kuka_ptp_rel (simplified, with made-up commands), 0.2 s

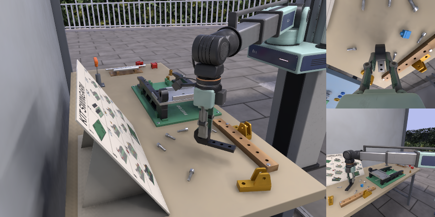R joints -35 89 170 170 0 -88 84, 710 455 884, 0 0 -100, -76 -65 0, 23. Torso joints 642. Base. Camera 1010 989 1237, -28 -86 -43, -95 32 -3

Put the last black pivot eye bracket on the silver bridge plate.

PTP_REL {A1 0.47, A2 0.51, A3 -6.3, A4 -6.3, A5 0.02, A6 -0.50, A7 -8.71}
GRIP(0.0)
